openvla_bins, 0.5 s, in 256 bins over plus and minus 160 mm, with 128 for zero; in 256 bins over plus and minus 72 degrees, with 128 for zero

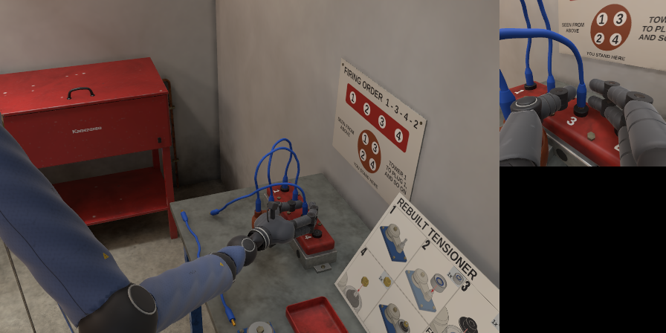R 150 118 1465, 65 -34 68, 76 33 -56, 19, tips 0 -22 177, 15 20 178, -15 20 178. Base. Camera 1865, 1 -84 -54

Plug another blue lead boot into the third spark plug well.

129 127 129 123 125 134 21 128 127 127 128 122 128 128 129 128 128 128 128
